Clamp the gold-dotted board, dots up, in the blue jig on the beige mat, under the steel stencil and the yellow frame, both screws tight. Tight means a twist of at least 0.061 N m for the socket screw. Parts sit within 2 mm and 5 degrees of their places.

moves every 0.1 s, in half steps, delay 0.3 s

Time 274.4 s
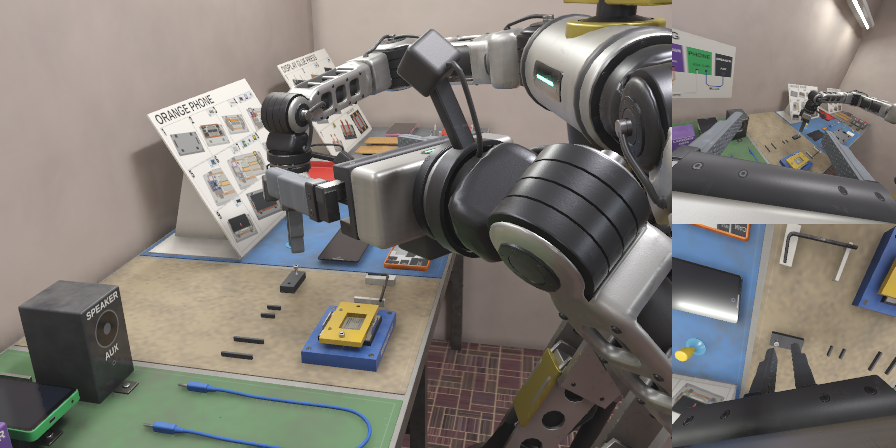C520 R479602497500600500527500404021e526537551 L500534376448507585585495552110e577584335

R498514502
R500508500
R500504500
hold
hold
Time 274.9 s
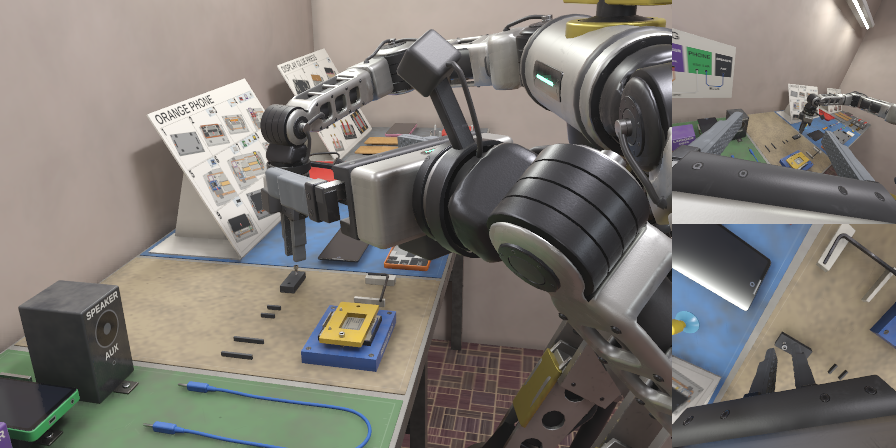C520 R479607500500600500549500413021e527539552 L500534376448507585585495552110e577584335

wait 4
R500510498
R500520498
R500522500
R500514500
R500506500
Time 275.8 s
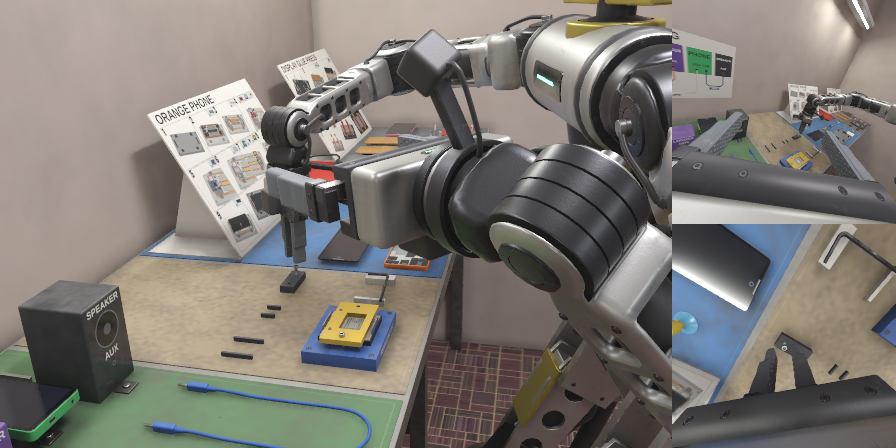C520 R479608499500600500549500413021e527539552 L500534376448507585585495552110e577584335

R500502500
R500500500500500500479
R500500500
hold
hold
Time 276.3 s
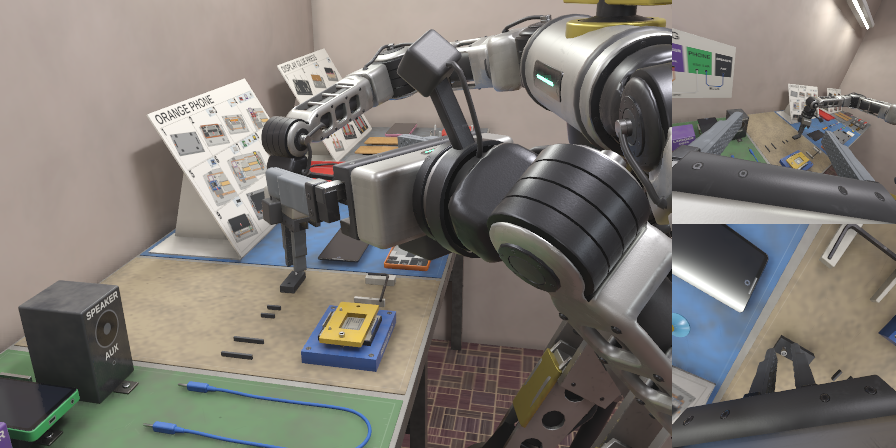C520 R479611499500600500549500413021e526541551 L500534376448507585585495552110e577584335

hold
hold
R500476500
R504452494500496500500
R520438468500484500500e492470496
R537440440500468500500e484470488
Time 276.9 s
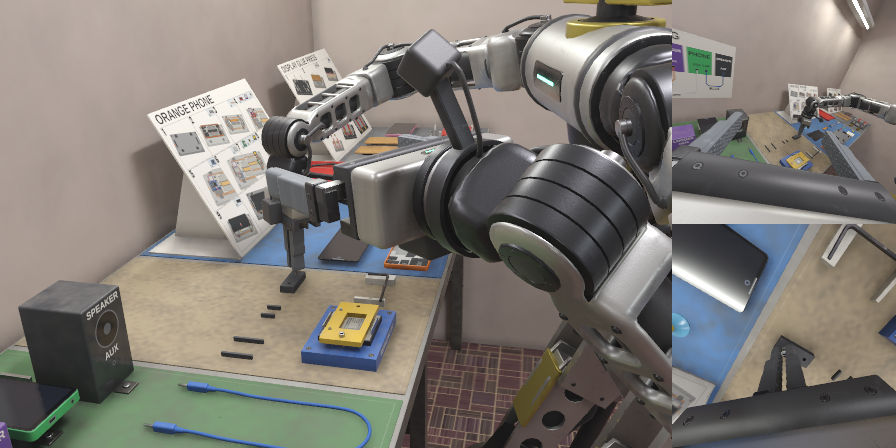C520 R479611499500600500549500413007e526541551 L500534376448507585585495552110e577584335

R549458418500456500500
R557478409500450498500
R559492403500448498500
R557500405500448500500
R553508414498454500500
